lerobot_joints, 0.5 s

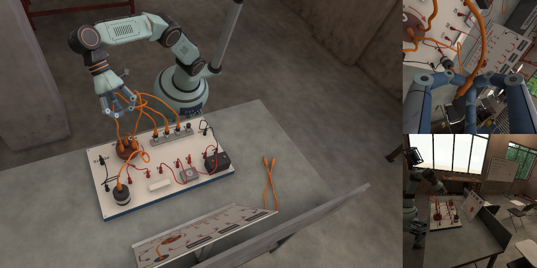R joints 69 27 47 50 96 -68, 386 -442 353, 58 21 -78, 79 5 61, 13, tips 0 -17 132, 12 8 131, -9 7 131. Torso joints 128. Base. Camera 1004 -530 1047, -52 33 -79, 43 90 10
{"j1.pos": 69.2, "j2.pos": 27.4, "j3.pos": 46.9, "j4.pos": 49.8, "j5.pos": 96.4, "j6.pos": -67.6, "grip.pos": 9, "thumb_x.pos": 0.0, "thumb_y.pos": -17.1, "thumb_z.pos": 132.0, "index_x.pos": 11.8, "index_y.pos": 7.6, "index_z.pos": 131.0, "middle_x.pos": -9.1, "middle_y.pos": 7.4, "middle_z.pos": 130.5, "t1.pos": 128.3, "forward.pos": 0.0, "left.pos": 0.0, "turn_left.pos": 0.0}

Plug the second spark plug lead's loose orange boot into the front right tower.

{"j1.pos": 81.9, "j2.pos": 42.1, "j3.pos": 47.7, "j4.pos": 70.6, "j5.pos": 103.8, "j6.pos": -54.7, "grip.pos": 0, "thumb_x.pos": 0.0, "thumb_y.pos": -5.6, "thumb_z.pos": 125.5, "index_x.pos": 4.4, "index_y.pos": -3.9, "index_z.pos": 122.5, "middle_x.pos": -6.0, "middle_y.pos": -2.7, "middle_z.pos": 125.7, "t1.pos": 128.2, "forward.pos": 0.0, "left.pos": -0.1, "turn_left.pos": 0.0}
